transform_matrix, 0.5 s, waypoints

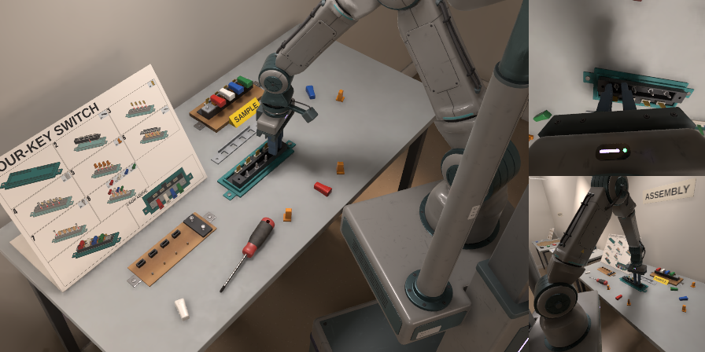R 418 283 42, 0 0 -100, -70 71 0, 16. Base. Camera -538 646 1076, 63 -22 -75, -33 -95 1
matrix: -0.710 -0.704 0.001 0.418 -0.704 0.710 0.002 0.283 -0.002 0.000 -1.000 0.042; gripper: 0.016
base: 0.000 0.000 0.000

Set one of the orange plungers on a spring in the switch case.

matrix: -0.714 -0.700 -0.005 0.401 -0.700 0.714 0.003 0.286 0.001 0.006 -1.000 0.059
